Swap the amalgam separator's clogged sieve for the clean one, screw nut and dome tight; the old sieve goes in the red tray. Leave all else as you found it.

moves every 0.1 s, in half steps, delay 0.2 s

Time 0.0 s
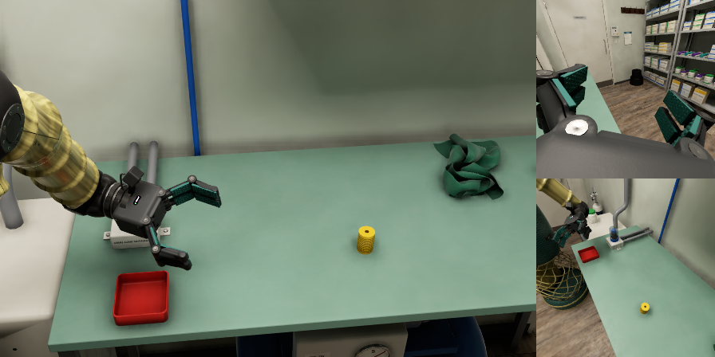C537 R473669440593507464464534413112e425577380

hold
R493502509516502500500
R483502523542504500496
R473504536567510501500e509500491
R464504546587518502497e514500488
R461508552598524504500e508498489
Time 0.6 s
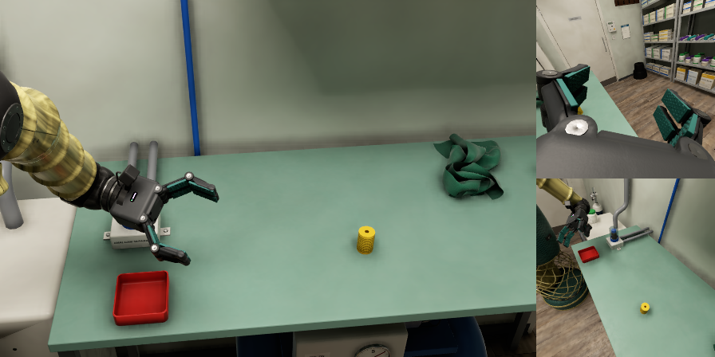C537 R470670444592514464462552424108e424577379

R459506554600530504500e503496492
R457506555598538504500e499498496
R459506554594544505495e495498497
R459508554590550507500e492498499
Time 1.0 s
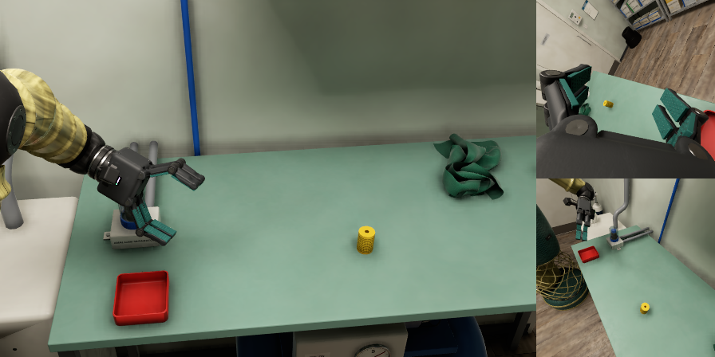C537 R460671456583545467451587496105e425576378

R459506554586556510497e490498501
R459506554582562510500e488500504
R459508554578568511500e487500506
R457510555573572514500e485500508
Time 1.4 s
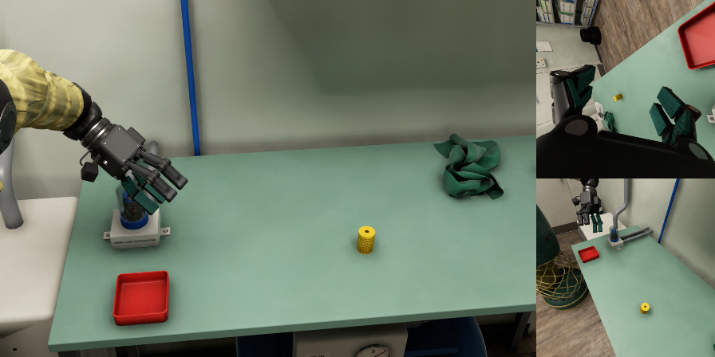C537 R453673467569567473459568561097e423576378

R457510555569576516495e483500510
R457512555563580517500e486500512
R459514554557584520500e486502516
R457516555550588523497e486504518
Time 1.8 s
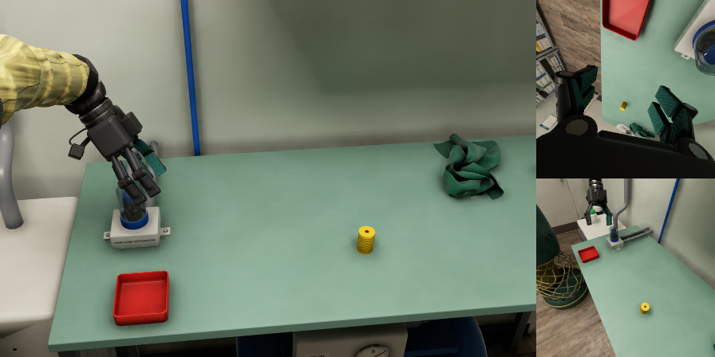C537 R442675480545587482509515598092e418576381

R457516555544590526495e487506520
R457518555538592527500e489506522
R459520554533594530500e491508523
R464518548524580527500e495508521
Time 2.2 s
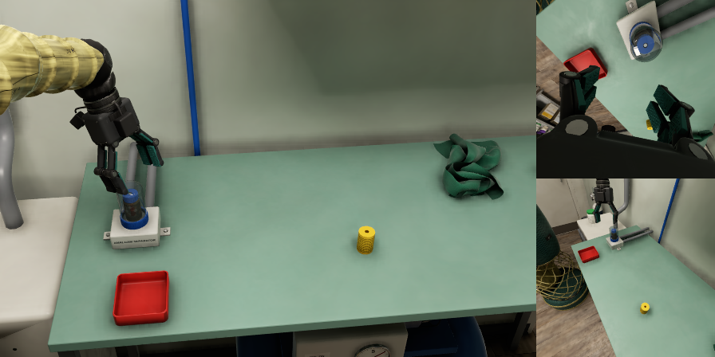C537 R434678491522597490564493577087e415577385

R475514534515562522500e500506516
R485508520510538515500e503504508
R495504507505516507500
hold
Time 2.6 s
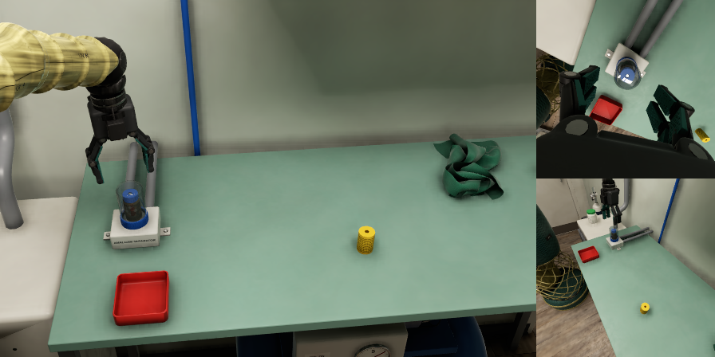C537 R426682501501600500596499529087e413579390

R500498500
hold
hold
hold
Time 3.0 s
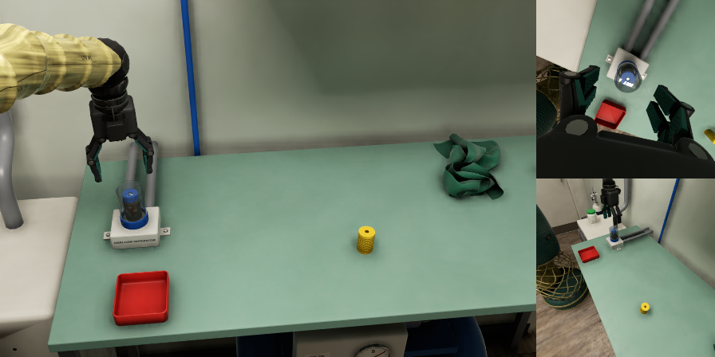C537 R426682501500600500596500527087e414579390

R504518499
R508538501
R506552501498498498500
R502558502e507512523
R498562498500500500500
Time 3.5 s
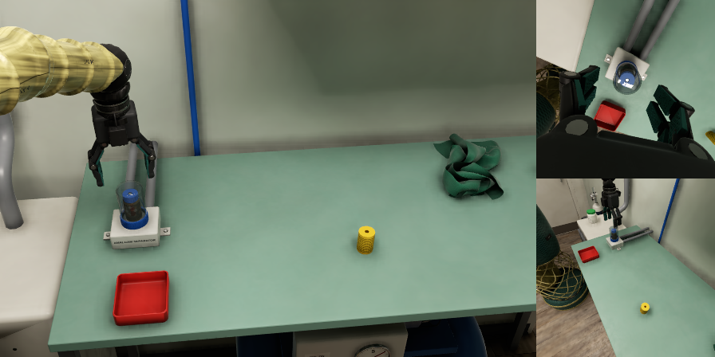C537 R428688501500600500596500528087e414580393

R500560498
R500548500
R498536500
R500520500
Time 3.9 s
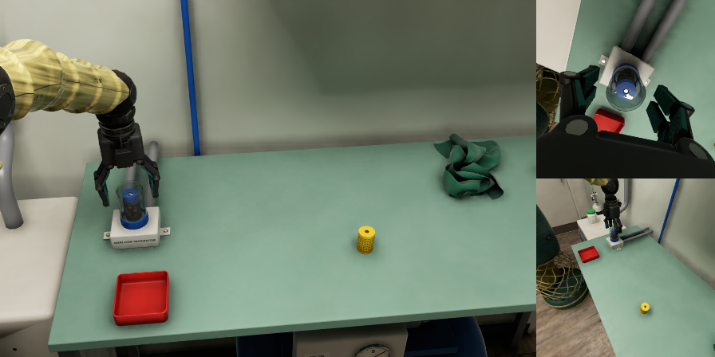C537 R428699501500600500596500528087e416582397

hold
hold
R500498500500500500460
R500500500500500500460
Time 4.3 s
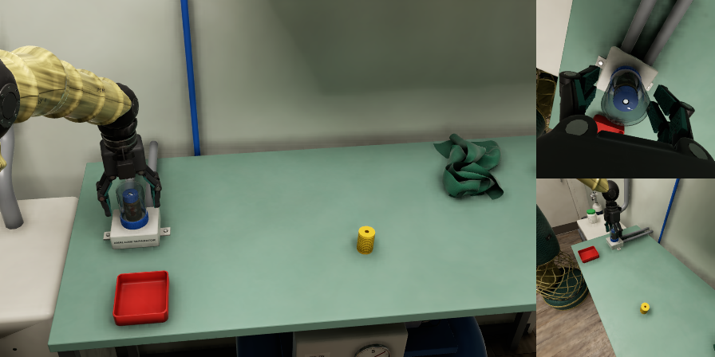C537 R428705501500600500596500528087e416584400

R500500500500500500460
R498498500500500500460
R500498500500500500490
R500498500500500500490
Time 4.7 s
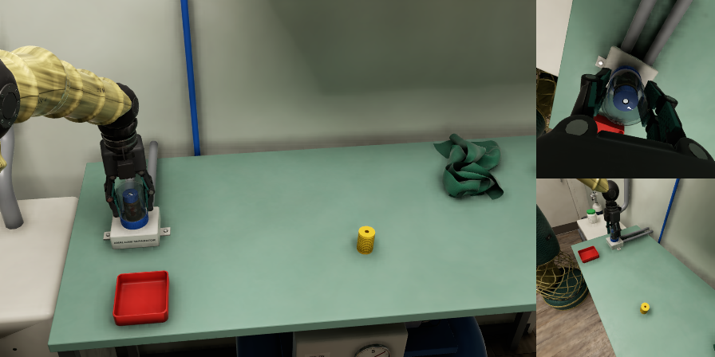C537 R428704501500600500596500528054e416584400

R500498500500500500490
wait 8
R500498500500468500500e533504491
R500498500500434500500
R500498500500406500500e585514486
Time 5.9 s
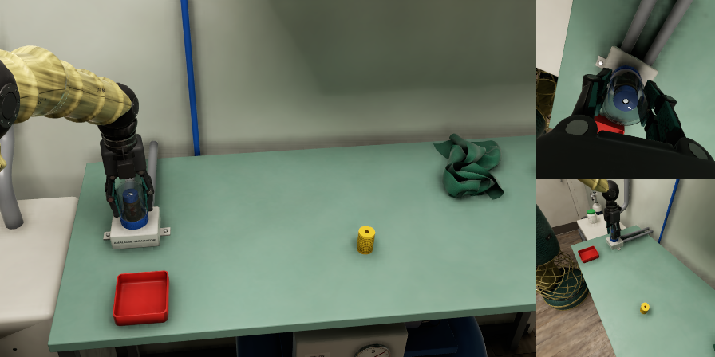C537 R428704501500600500595500531054e416584400

R498498500500388500500
R498498500500382502500e605530485
R498498500500384502500
R498498498501384504500e604544489
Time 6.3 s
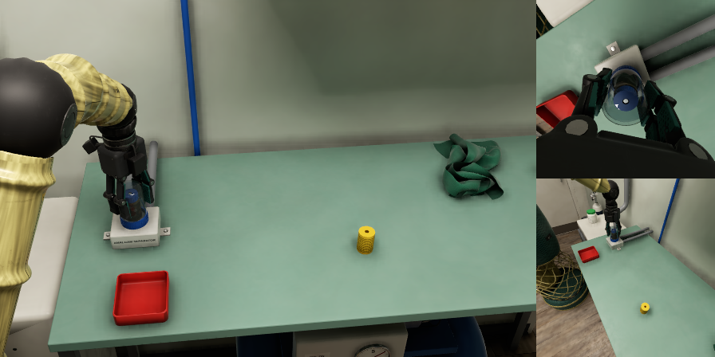C537 R428704501502600499539500592054e437588397

R498498498499384504500
R498498498499384504500e594554497
R498498498498384502500
R498498498496384503500e579558503
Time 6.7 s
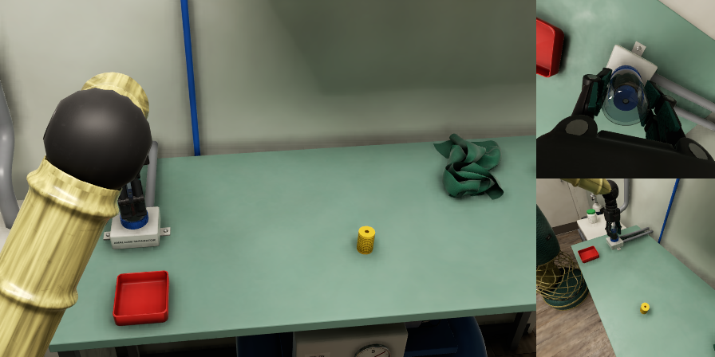C537 R428704501501600501463500593054e452595395

R498498498496384503500
R498498498496386501500e563558505
R498498498498388500500
R497498496498388500500e550552507
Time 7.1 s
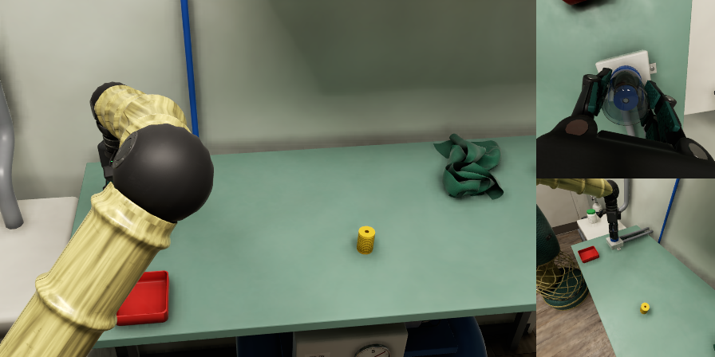C537 R428704501500600500405500530054e469607395

R499500496498388500500
R500500498498390500500e539550506
R500500498498394500500
R500500498498394500500e531546508
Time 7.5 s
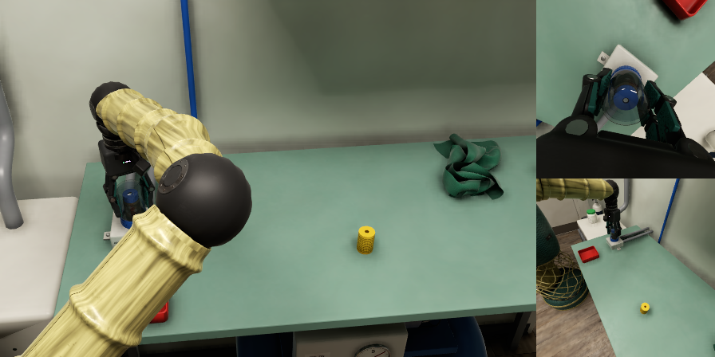C537 R428704501500600500415500448054e480618396

R500500498498394500500
R500500498498394500500e527544508
R502500498498394500500
R502500498498394500500e521542509
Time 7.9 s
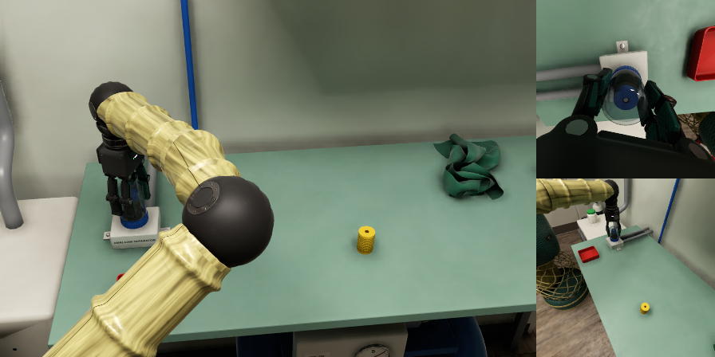C537 R427704501500600500479500402054e487628398

R502500500498394500500
R500500500498394500500e518540510
R500500500498394500500
R500500500498394500500e514536510
